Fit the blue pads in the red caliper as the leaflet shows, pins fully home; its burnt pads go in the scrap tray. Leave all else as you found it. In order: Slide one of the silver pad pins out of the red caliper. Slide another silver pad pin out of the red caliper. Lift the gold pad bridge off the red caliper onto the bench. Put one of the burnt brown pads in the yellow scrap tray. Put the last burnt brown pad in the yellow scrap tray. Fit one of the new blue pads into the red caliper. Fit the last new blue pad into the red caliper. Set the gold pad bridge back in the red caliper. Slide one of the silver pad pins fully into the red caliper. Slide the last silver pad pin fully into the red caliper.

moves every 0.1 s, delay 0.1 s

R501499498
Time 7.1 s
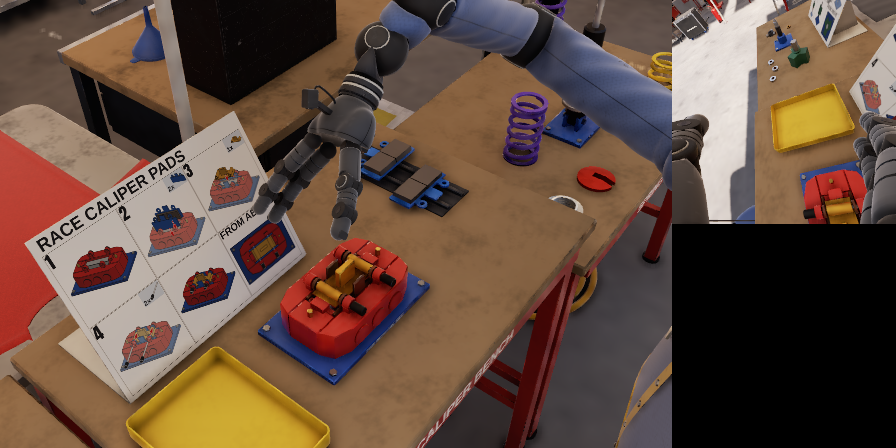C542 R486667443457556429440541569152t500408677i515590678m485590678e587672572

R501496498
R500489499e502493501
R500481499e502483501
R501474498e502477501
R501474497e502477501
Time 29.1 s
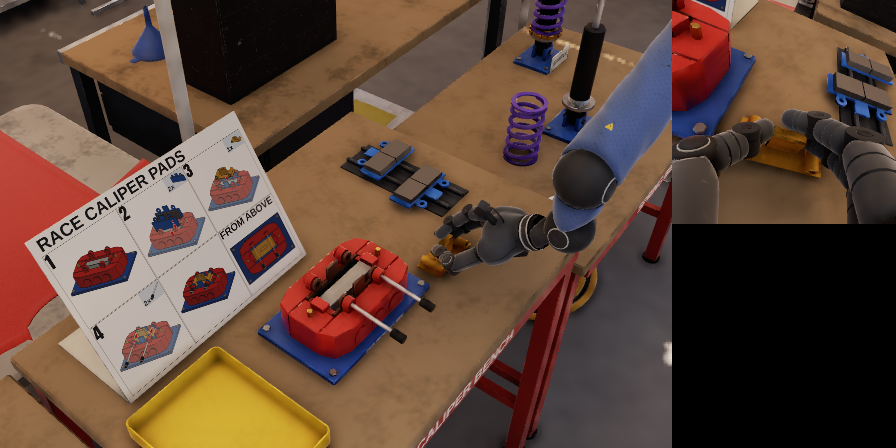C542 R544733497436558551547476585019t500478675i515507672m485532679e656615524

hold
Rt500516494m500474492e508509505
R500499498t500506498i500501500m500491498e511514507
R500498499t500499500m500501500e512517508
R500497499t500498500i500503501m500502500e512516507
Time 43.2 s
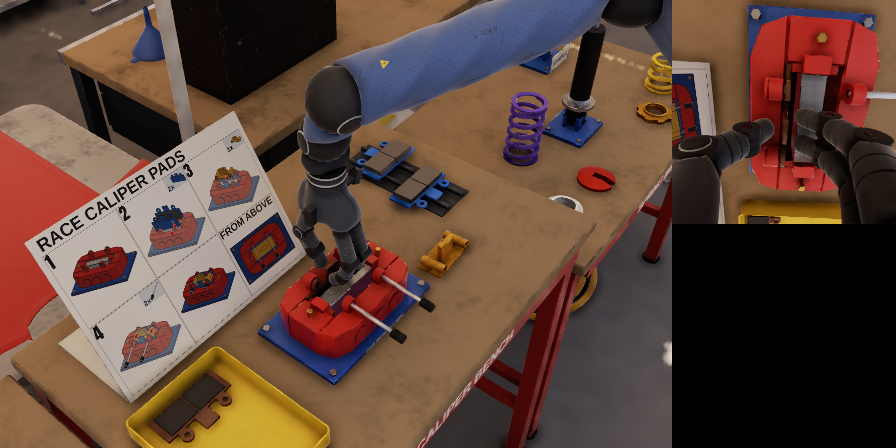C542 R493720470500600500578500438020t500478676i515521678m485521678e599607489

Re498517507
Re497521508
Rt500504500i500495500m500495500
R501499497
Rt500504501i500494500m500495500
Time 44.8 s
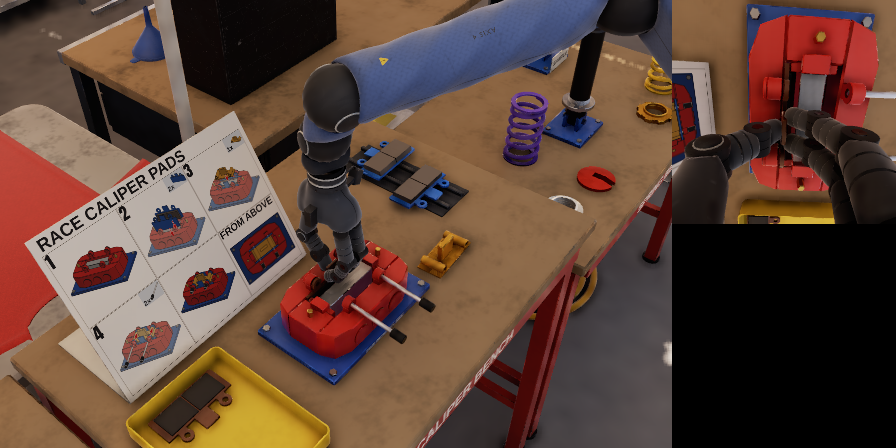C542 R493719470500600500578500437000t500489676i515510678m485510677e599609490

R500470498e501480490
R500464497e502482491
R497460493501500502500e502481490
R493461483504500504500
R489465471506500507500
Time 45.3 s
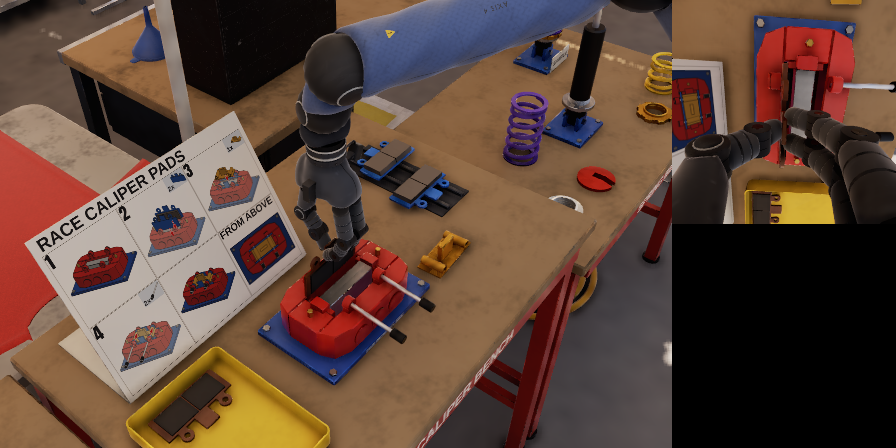C542 R492703468498600501578502437000t500489676i515510678m485510677e601597485

R484472457509500510500
R480480448511500513500
R477489441513500515500e486487476
R477498440513500515500e480490471
R477506439513500515500e474495466
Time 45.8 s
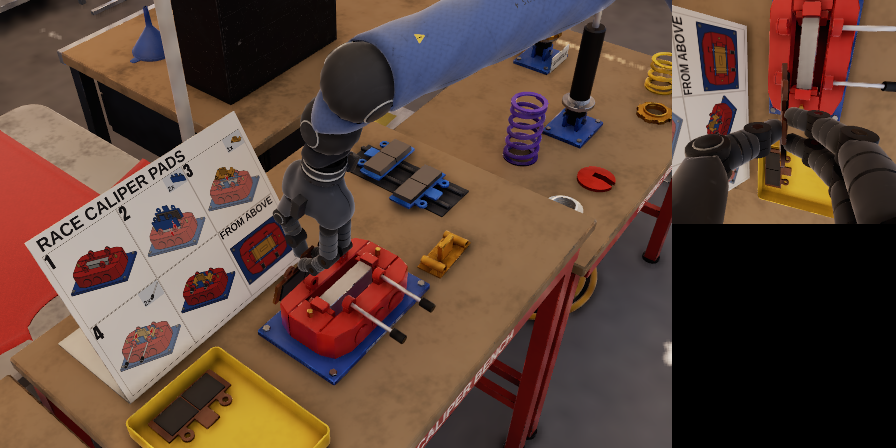C542 R484692447480597516575526440000t500489676i515509678m485510677e599590477

R477513441513500515500e469500462
R477520442512500515500e465504457
R478526444512500515500e461509452
R480532447512500514500e459515448
R482536451511500513500e459520445
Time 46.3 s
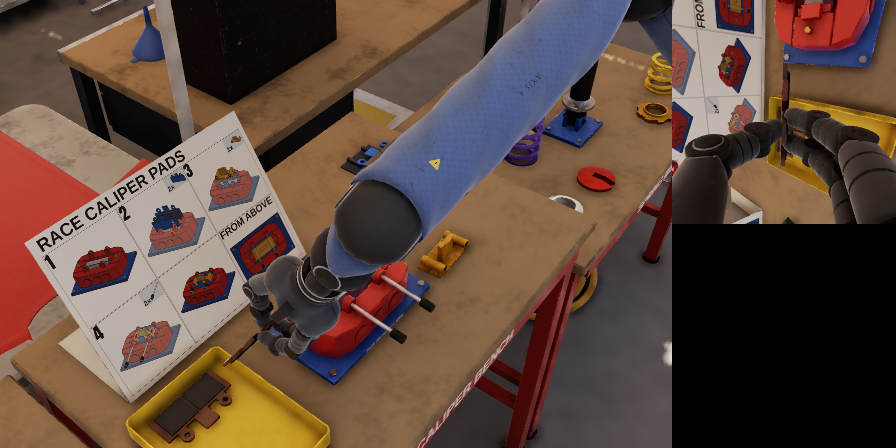C542 R472700418456582536564557448000t500489676i515510678m485510677e583589455

R483536456510500512500
R486531464508500510500e466535462
R491523475506500507500e474540483
R496514486504500505500e483534497
R499505495
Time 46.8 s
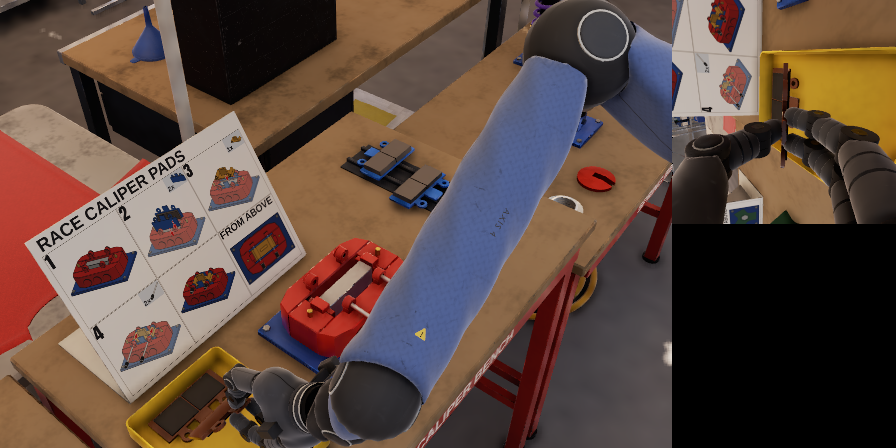C542 R464717397442567547552574458000t500489676i515510678m485510677e566603432

hold
hold
hold
hold
hold
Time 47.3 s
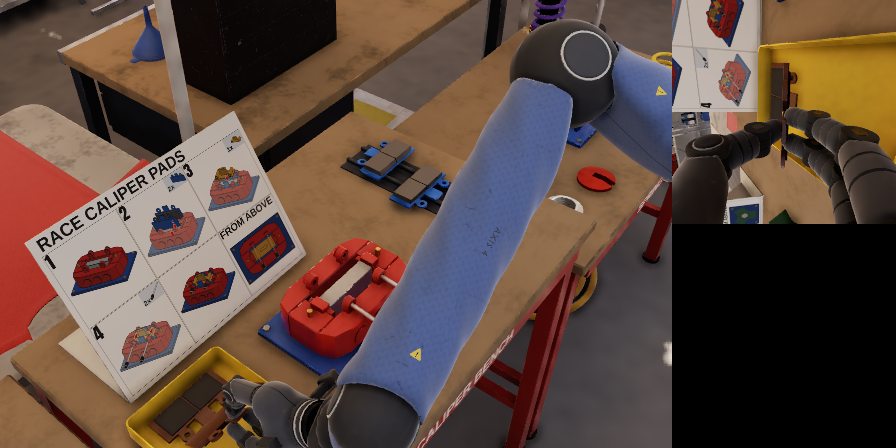C542 R463719395441565548550576459000t500489676i515509678m485510677e564607432

R502498501
R502498501
R502498501
hold
hold
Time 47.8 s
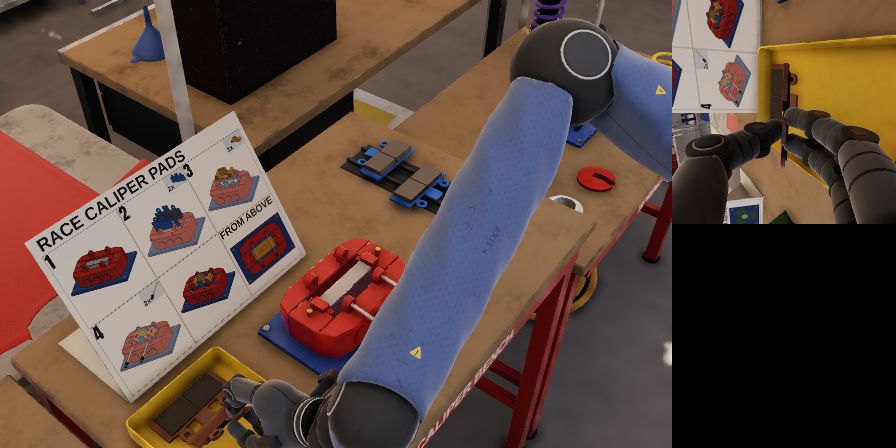C542 R463719396441565548550576459000t500489676i515509678m485510677e564607432

R501499499
R501503499
R501508499
R501515500
R501519500e494523507
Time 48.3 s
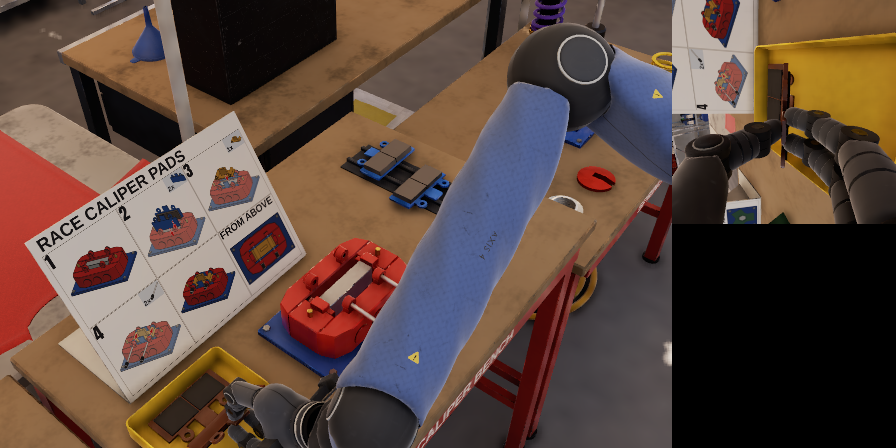C542 R463722396441565548550576459000t500489676i515509678m485510677e563609432

R501518499500499501500e494524508
R501514499
R501508500
R502504499
hold
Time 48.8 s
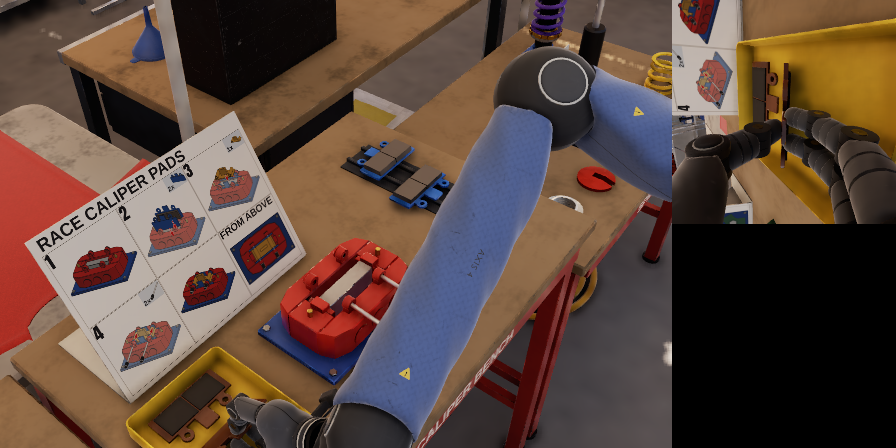C542 R463730396440565547550576460000t500489676i515510678m485510677e561617434

hold
R501499500
hold
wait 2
Rt500513494i500489495m500490496
R501497499t500501500i500499500m500499500
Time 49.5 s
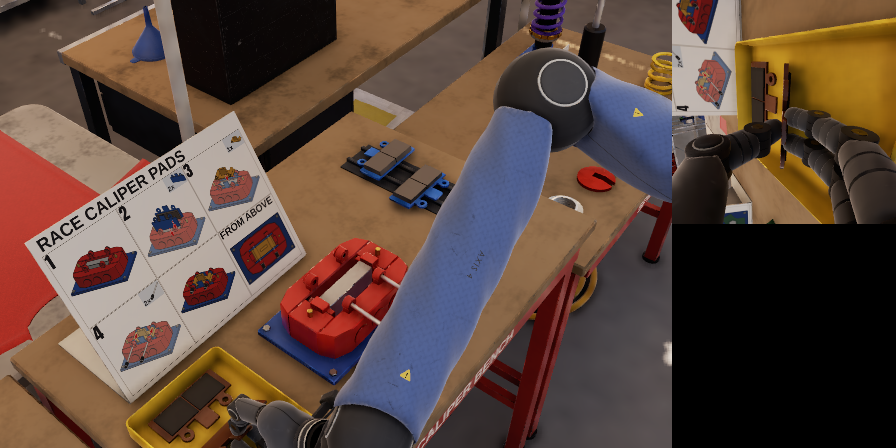C542 R463731396440564547550577459000t500489676i515510678m485510677e561617434

Rt500499500i500501500m500501500
Rt500498500i500502500m500503500
Rt500497499i500503499m500503499
R502497499t500492499i500508499m500508499
R503494498t500484500i500518499m500518500
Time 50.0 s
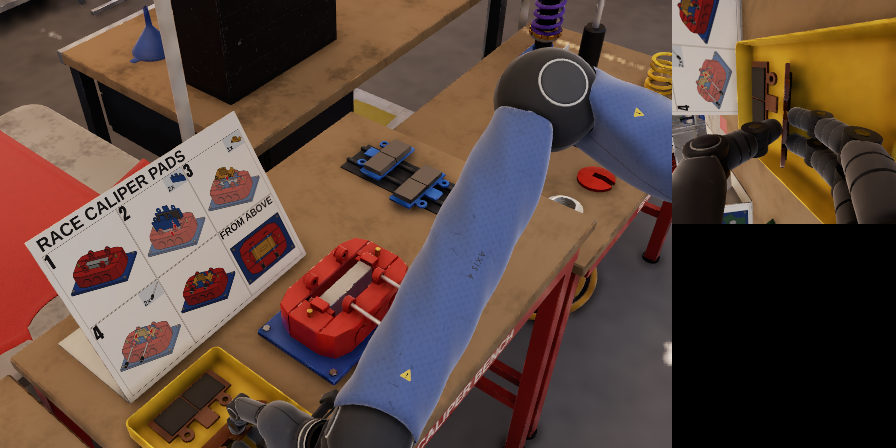C542 R463730396440564547550577460005t500486676i515513678m485513678e561617434

R505489498t500478501i500524499m500528500
R508483499500500499500t500474501i500531498m500535498e506481497
R511477502501499498500t500473500i500539496m500534497e510472498
R514472512501497495500t500473500i500540495m500524500e517465508
R517472525501494493500t500474500i500525500m500519502e524468527
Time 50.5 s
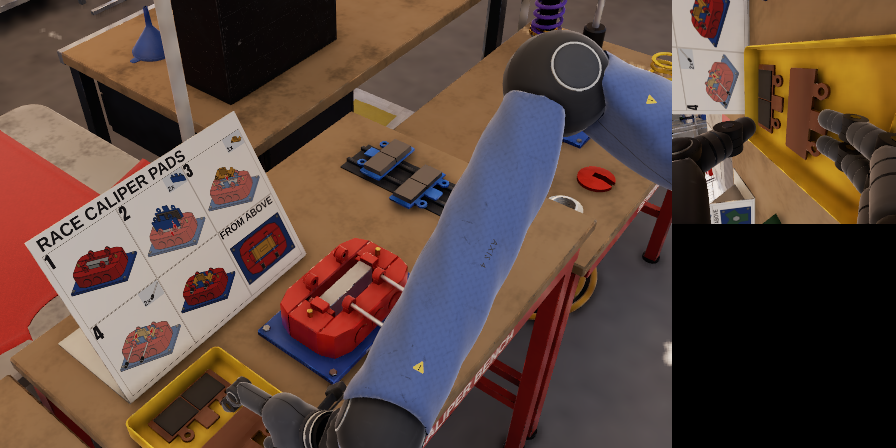C542 R466724396440565547551576460075t500454677i515551676m485552677e563609433

R518473541502492490500t500473500i500516503m500516502
R520475552502490488500t500480501i500510504m500518501
R520476558502489486500t500488500i500508502m500514500
R520479560502489486500t500491499e544484556
R520481560502488487500t500493499i500501500e545487552
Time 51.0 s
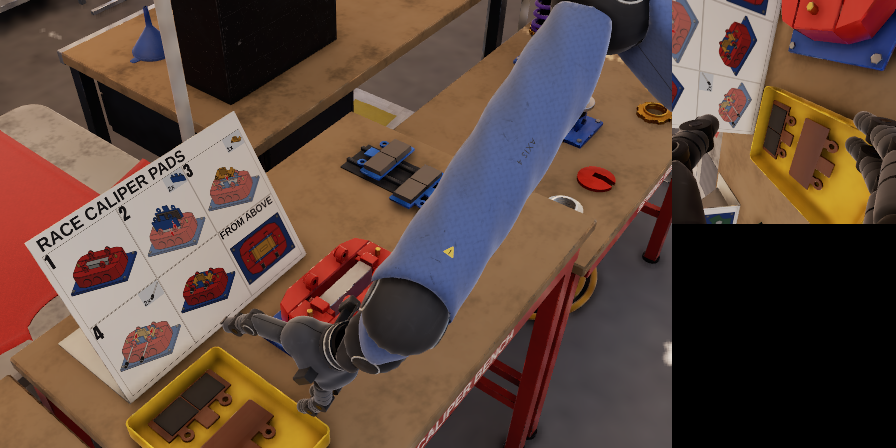C542 R476710420447574541571565475145t500417678i515585678m485584678e584593460

R520484561502487487500t500497499e545490550
R520487562501487486500e543495547
R520490562501487487500e542505548
R520492562501487487500e540510545
R520495562500486488500e538508538
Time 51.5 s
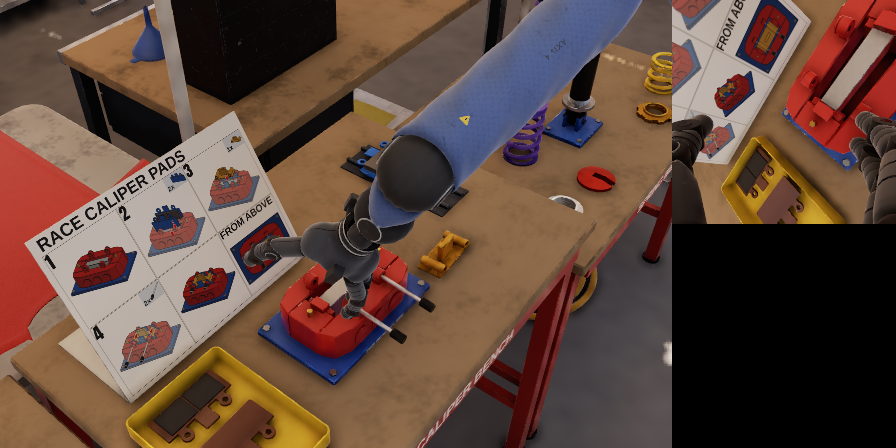C542 R484704450456583534587549494150t500413677i515585678m485586678e602590480

R519496561500486488500
R520499561500486488500
R519500562500485489500
R520503562500485489500
R520505562499485489500e519506516
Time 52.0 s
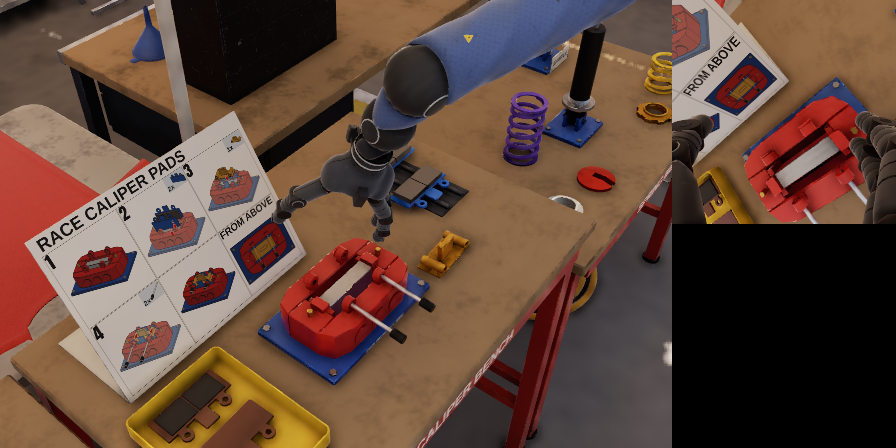C542 R495704487468592524594527521150t500413676i515585678m485586678e623593499

R519507561499485490500e514506512
R519509561498485490500
R520512560498485490500
R520513561498485491500e501520512
R519515560498485492500e498531516
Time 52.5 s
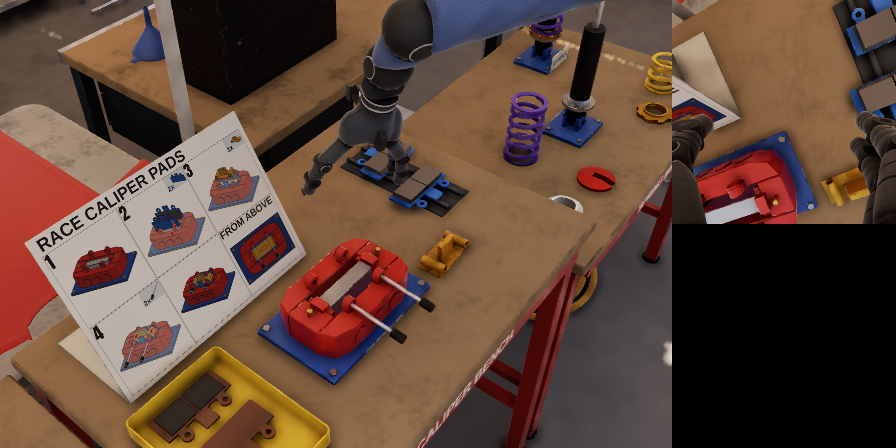C542 R504709516480597515589512543150t500413676i515585678m485586678e627596504

R519518560498485492500e492533513
R519522559498485492500e486536510
R518523557497485492500e479535504
R518525555497485493500
R515522549497487494500
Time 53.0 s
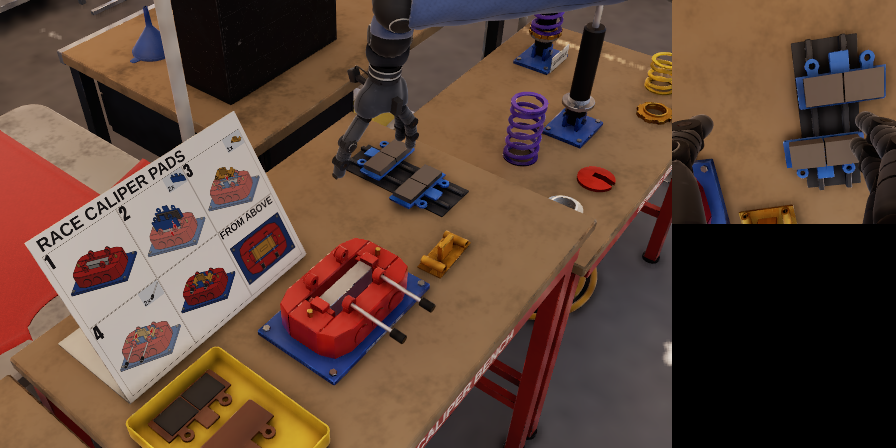C542 R514721552493600504573503568150t500413676i515585678m485586678e621614509

R513519542498489495500
R509512530499492496500
R507507519500495497500
R503502507
R501499501502499499500
